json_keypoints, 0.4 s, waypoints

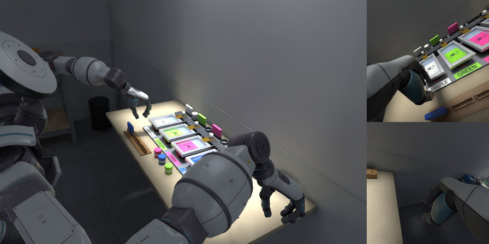R 724 -615 1036, 0 0 -100, 72 -70 0, 26, tips 21 35 153, 34 81 154, 9 81 154. L 658 268 985, 2 0 -100, -100 -1 -2, 27, tips 21 -34 153, 30 -82 155, 6 -82 155. Base. Camera 189 -933 1616, 47 75 -46, 86 -51 4
{"right": {"points": [723.9, -615.4, 1155.8, 707.8, -598.9, 1035.9, 740.7, -630.9, 1035.8], "thumb": [20.6, 34.7, 153.2], "index": [33.7, 81.0, 154.1], "middle": [8.8, 81.1, 154.1]}, "left": {"points": [655.7, 268.5, 1104.7, 634.6, 268.0, 984.2, 682.0, 268.4, 985.2], "thumb": [21.3, -34.0, 153.1], "index": [29.8, -81.6, 154.5], "middle": [6.1, -82.0, 154.8]}, "base": [0.0, 0.0, 0.000]}

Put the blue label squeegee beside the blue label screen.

{"right": {"points": [723.9, -615.4, 1155.3, 707.3, -598.6, 1035.4, 741.0, -631.4, 1035.3], "thumb": [20.8, 34.8, 153.2], "index": [33.7, 80.9, 154.1], "middle": [8.8, 81.5, 154.1]}, "left": {"points": [590.7, 298.1, 1081.8, 566.8, 297.5, 961.7, 615.3, 297.5, 961.9], "thumb": [21.3, -33.6, 153.1], "index": [29.7, -81.9, 155.0]}, "base": [0.0, 0.1, 0.000]}
